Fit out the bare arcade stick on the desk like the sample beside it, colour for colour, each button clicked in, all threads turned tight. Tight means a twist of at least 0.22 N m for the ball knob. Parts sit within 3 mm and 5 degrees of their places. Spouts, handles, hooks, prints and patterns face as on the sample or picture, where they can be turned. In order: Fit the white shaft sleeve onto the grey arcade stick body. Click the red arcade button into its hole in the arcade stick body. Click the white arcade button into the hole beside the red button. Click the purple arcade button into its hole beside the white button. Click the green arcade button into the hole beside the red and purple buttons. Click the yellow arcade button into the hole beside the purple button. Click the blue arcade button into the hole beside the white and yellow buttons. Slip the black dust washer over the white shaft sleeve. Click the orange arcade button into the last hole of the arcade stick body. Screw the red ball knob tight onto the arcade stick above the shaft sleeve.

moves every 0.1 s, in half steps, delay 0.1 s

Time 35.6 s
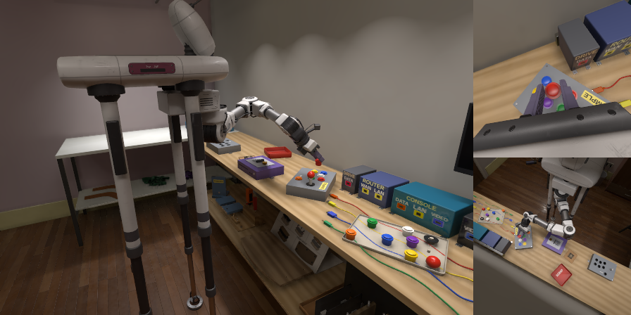C517 R594596540565573521531500405031e514541609

R449500609500478500500e393492538
R445500607500478500500e394498529
R443500606500476500500e392498524
R441500605500476500500e389498517
R440500604500478500500e386500509
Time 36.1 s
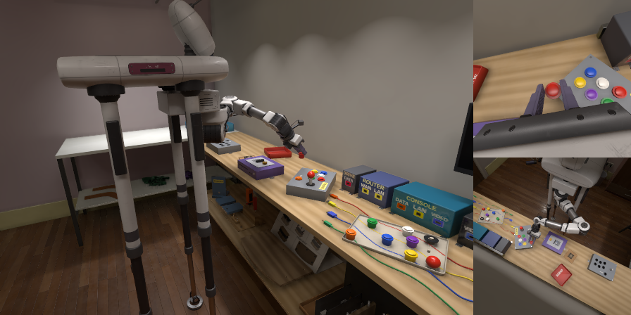C517 R579596571559573535551500414031e487540618

R440500604500478500500e388500501
R437500605502478501500e389500495
R436500602502478501500e393498488
R433500600500478500500e395498480
R431500599500478500500
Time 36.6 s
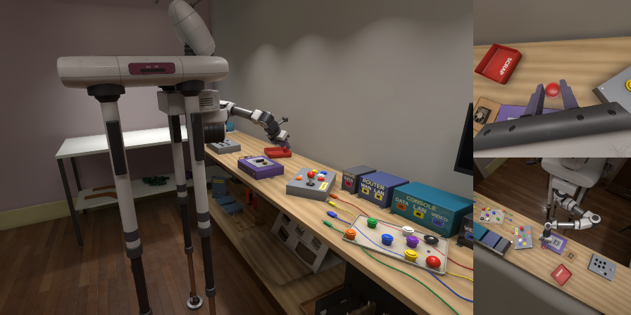C517 R563596598551573546567500426031e457540618

R429500598500476500500
R429500598500476500500
R428500595500478500500e419502465
R425500594500478500500e425496462
R423500593502478501500e434496462
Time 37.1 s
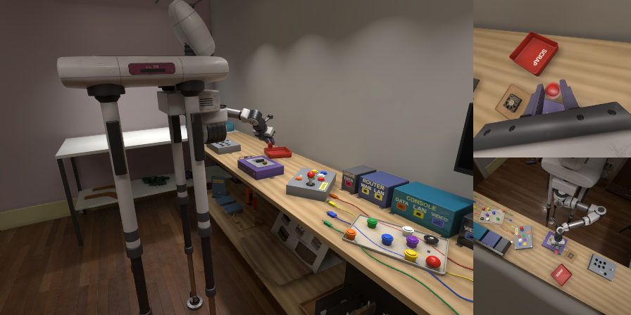C517 R544596623541573555581499441031e433541610

R423500593502478501500e442500464
R422500590500476500500e450502466
R419500588500476500500e454500466
R417500587500478500500
R416500589500478500500
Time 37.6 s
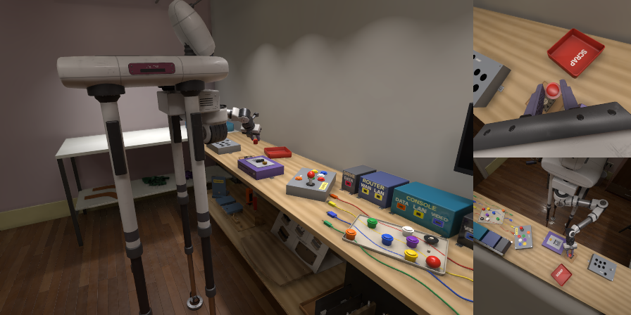C517 R523596646529573562591500459031e418541601

R415500586500478500500
R414500583502478501500
R413500582502478501500e479498480
R413500582500478500500
R411498582500478500500
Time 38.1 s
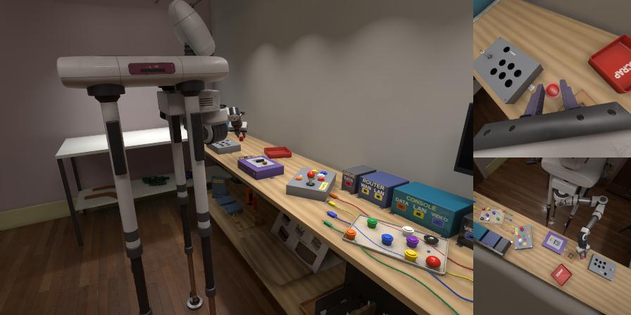C517 R501596668516573567597500477031e410542594

R411500582500478500500
R412500580500476500500
R412502580502476501500
R412504580502476501500e504502505
R413510578500478500500
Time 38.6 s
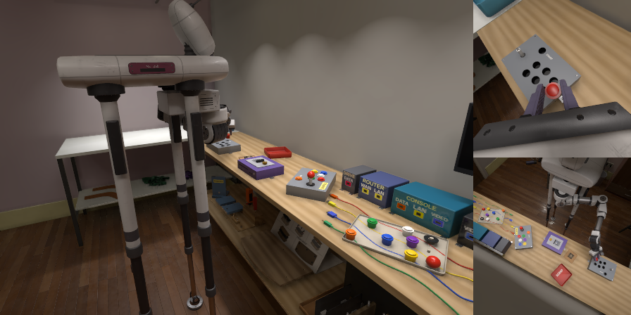C517 R478596689502573568600499497031e408544592

R423524568500478500500
R439542554500480500500
R465546531502486501500
R486538513502492501500
R497522501
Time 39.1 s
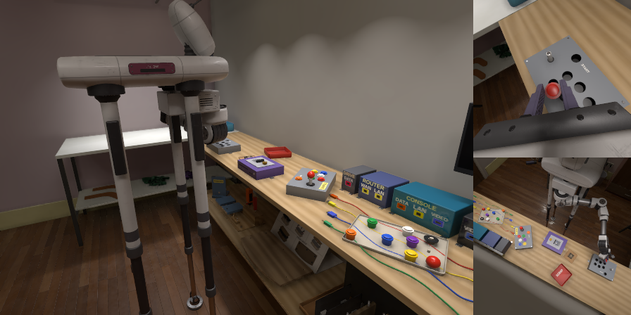C517 R460604705490573567599499515031e410549595

hold
hold
hold
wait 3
R499506511
R498510521
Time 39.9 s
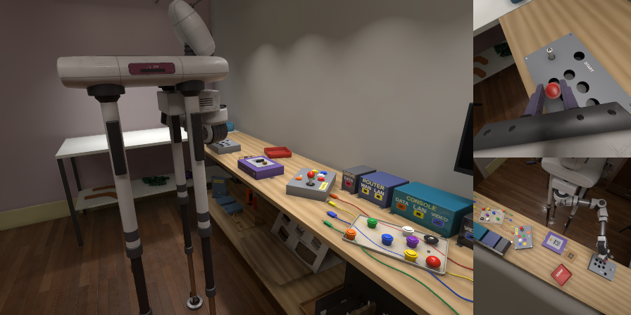C517 R459606705489573568599500516031e410550596

R497516530
R497516530
R499516520
R498514508
R502514501
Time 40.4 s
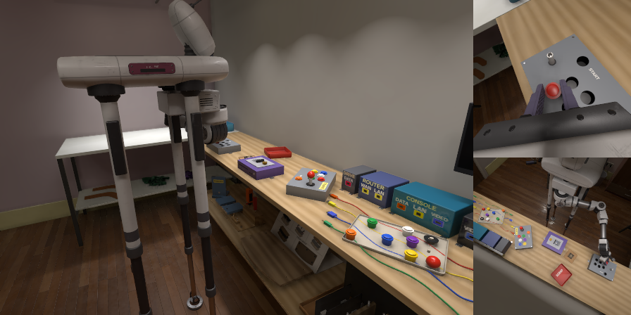C517 R459610711489573567599500516031e414553599

R502512501
R500508500
hold
hold
hold
R500508500
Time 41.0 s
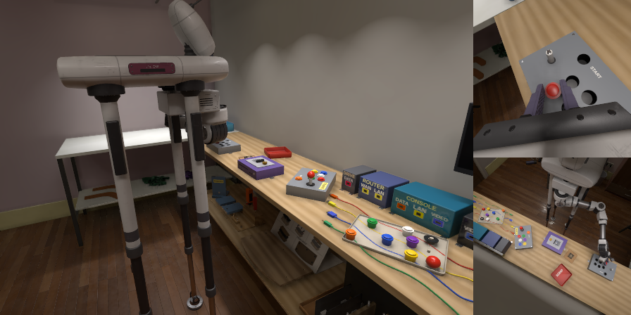C517 R459613711489573568599500516031e414555599

R500516500
R502522501
R500520500
R501522498
R501530498
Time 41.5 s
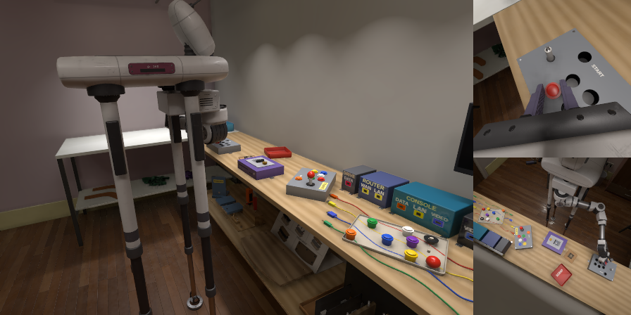C517 R459615711489572568599500516031e414556600

R501536498
R501542498
R501544498
hold
hold
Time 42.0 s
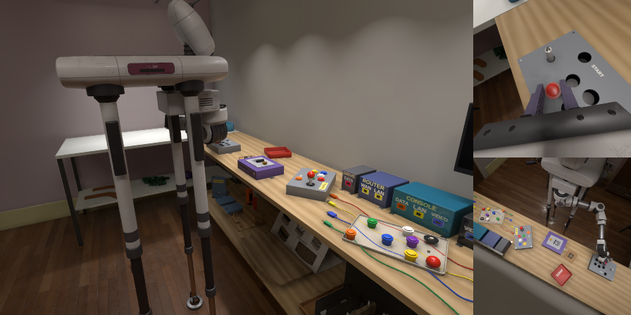C517 R459615711489570570599500516031e414557599

R501550498
R501554498
hold
R502552501489500499500
hold
hold
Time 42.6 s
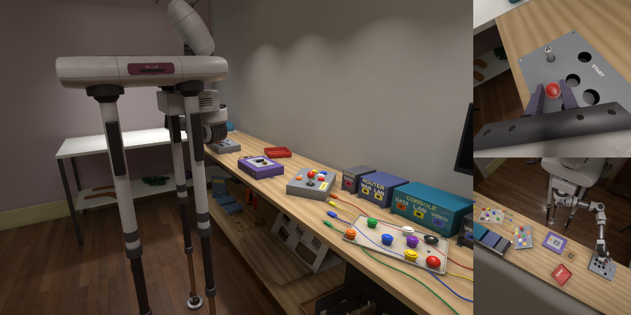C517 R458615711489570570599500516031e414558599

R501540498
R501528498
R501518498
R501510498
R501502498
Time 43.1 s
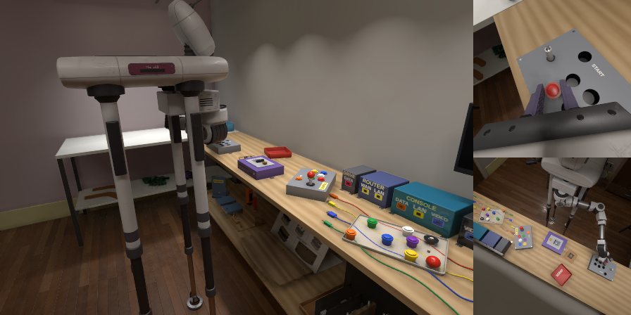C517 R458615711489572569599500516031e414557599

R501498498496500500510
R501496498497500501506e502490501
Re502488501
hold
R500502500
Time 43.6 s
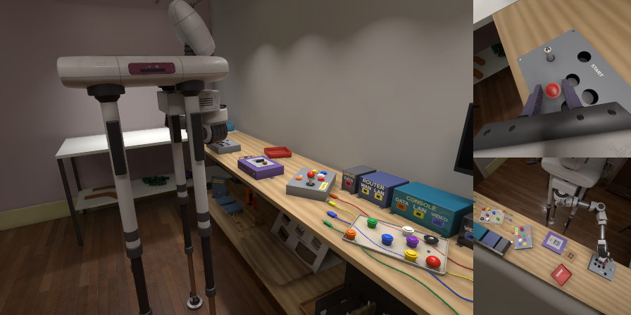C517 R459615711489573567599500516037e414555599

R499502502500500500500
hold
hold
hold
R504486497
R510472490500502500500
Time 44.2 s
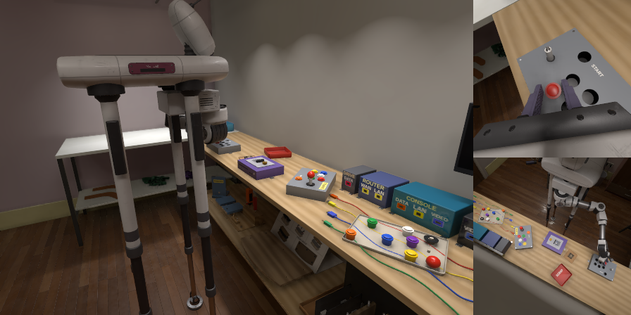C517 R459615711489573567599500516037e414555600

R534460471500508500500
R558456452500516500500
R574456438500520500500
R577458432500520500500
R583464429498522499500
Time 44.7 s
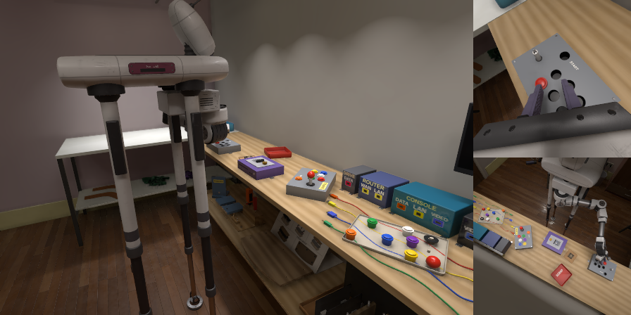C517 R469605702495573568600500507037e411549597

R584470425498522499500e496470491
R583476422500522500500
R582482419500522500500
R582488419500522500500
R583492417498522499500
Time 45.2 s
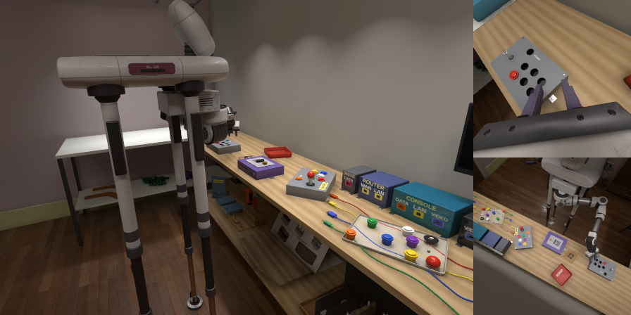C517 R491597683509573568599500487037e411543595

R581496416498522499500e513490509
R579498416500522500500e517486511
R579500416500522500500
R580500414500522500500
R580500414498522499500
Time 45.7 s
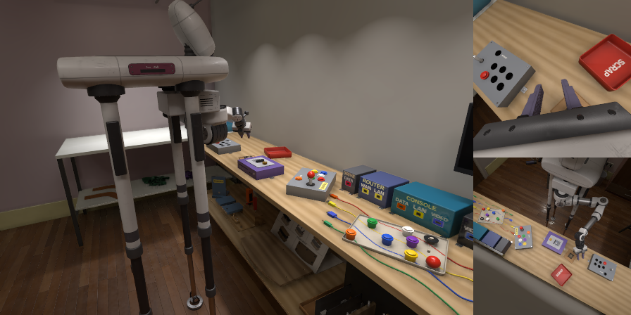C517 R510596663520573566595500470037e414541598

R579500413498522499500
R577502412500522500500e543496530
R577502412500522500500e547492532
R575500411500522500500e553494533
R573500410498522499500e560496532
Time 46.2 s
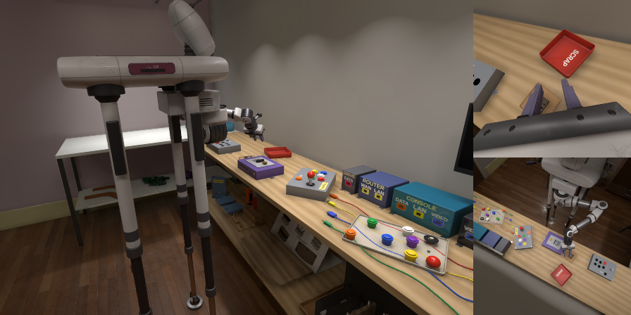C517 R532596639534573560587500450037e424540605

R572500409500522500500
R572500407500522500500
R571500406500520500500
R571500406498520499500e586498530
R569500405498522499500
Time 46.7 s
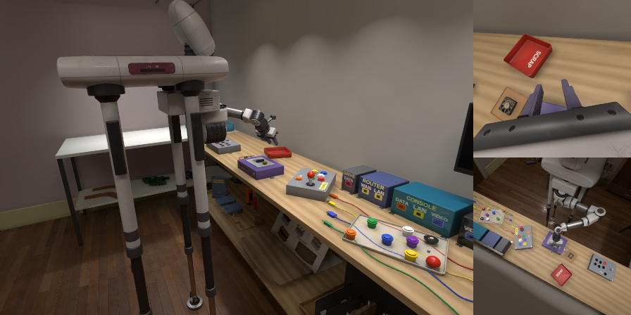C517 R551596615544573552576500435037e441540614

R567500404500522500500
R565500403500522500500
R564500403500522500500e606496509
R562500402500522500500e607494503
R562500402500522500500e607498499
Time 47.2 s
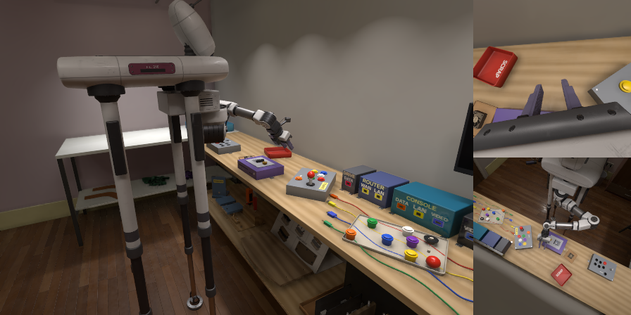C517 R569596590554573542562500422037e467540619

R560500401500522500500e606502493
R561500399498522499500e605502486
R558500400500522500500e604502479
R557500399500522500507e605502470
R556500396500522500500e599500467
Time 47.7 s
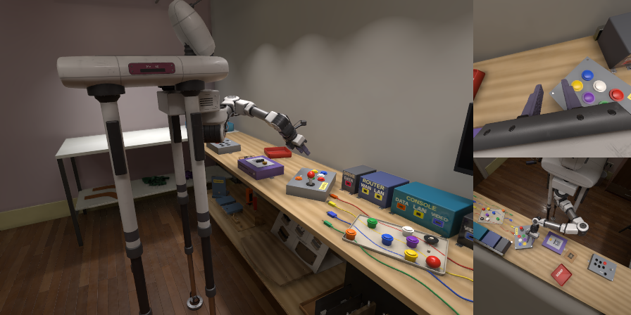C517 R585596564561573531546500411037e495540616

R554500395498522499500
R553500397500522500500
R551500396500522500500
R551500393500522500500
R548500394498522499500e579506442
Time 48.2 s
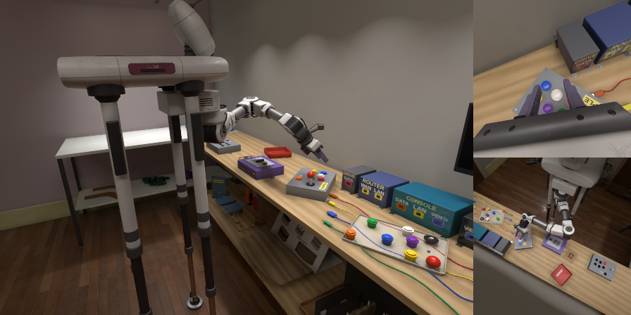C517 R598596540565573520530501404044e520541605

R548500394498522499500e572504441
R546500393500522500500e570500433
R544500392500522500500
R544498392501522498500
R544498392499522497500
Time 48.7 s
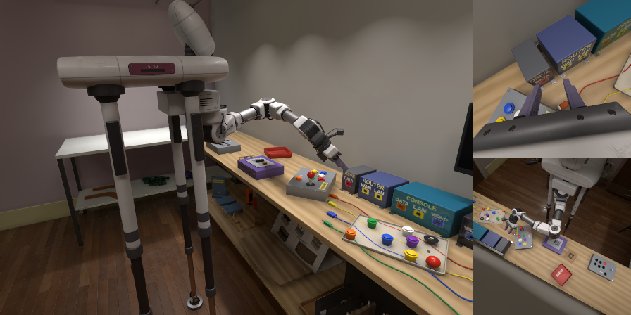C517 R612596510567574506509500400044e539542589

R544500392498522499500
R543504391500522500500
R543506391500522500500
R540508392498522499500e539512423
R539512394498522499500e535510419
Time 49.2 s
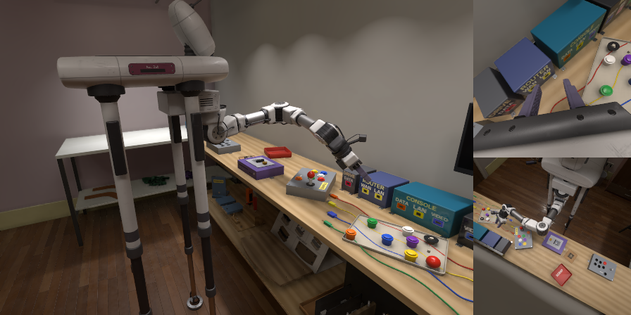C517 R622597484568573494491500400044e553545569

R537518393500522500500
R535526392500522500500
R533532393498522499500
R531536396499522497500
R527540403501520498500
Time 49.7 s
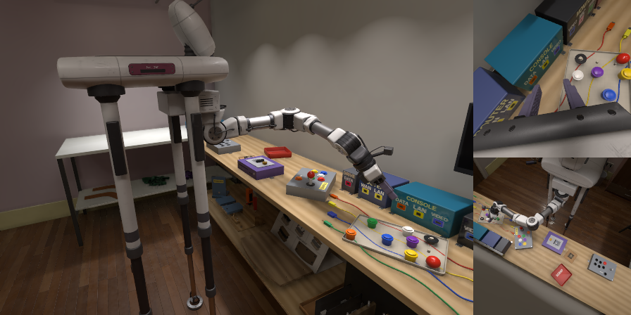C517 R633602453565573479470500405044e561550548

R523542415500518500500
R516540445498512499500
R509532475
R503518495
R501508498500500500500
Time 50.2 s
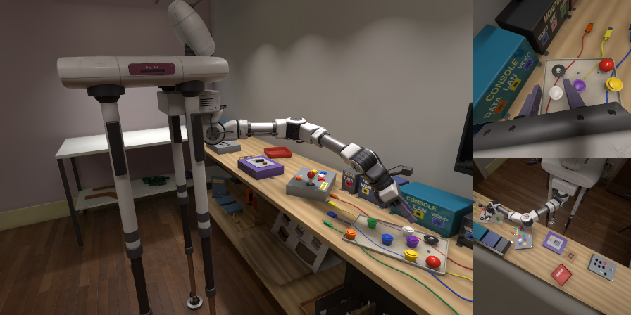C517 R638612435562573471458500409044e563558532

hold
hold
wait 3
R500508500
R499520502
R499530502
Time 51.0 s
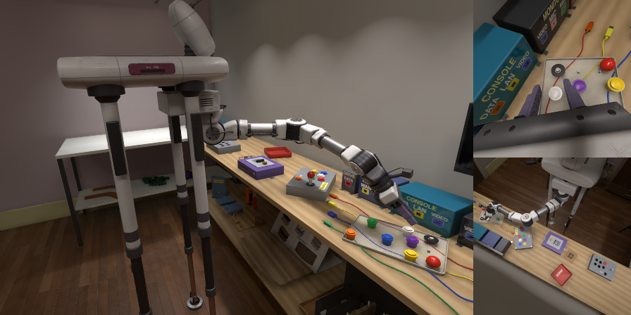C517 R638613435562573471458500409044e563559532

R499532502
R500526500
R498522499
R498512499
hold
